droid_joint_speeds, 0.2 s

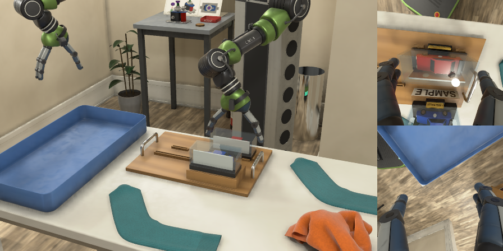R joints 4 46 30 -3 -116 -5, 626 -266 221, 0 0 -100, 100 0 0, 126, tips 0 -75 146, 12 74 147, -12 74 147. L joints -2 -13 87 -35 -95 -58, 324 276 74, 0 0 -100, -46 89 0, 126, tips 0 83 140, 12 -83 141, -12 -83 141. Torso joints 820. Base. Camera 1231 1172 705, -57 -70 -42, -77 64 -2

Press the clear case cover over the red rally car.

[0.00, 0.00, 0.01, 0.00, 0.00, 0.00, 0.00, 0.000, 0.000, 0.000, 0.000, 0.000, 0.000, 0.000, 0.000, 0.000, -0.02, -0.10, 0.37, -0.01, -0.23, -0.14, 0.00, 0.000, 0.000, 0.000, 0.000, 0.000, 0.000, 0.000, 0.000, 0.000, 0.000, 0.000, 0.000, 0.00]
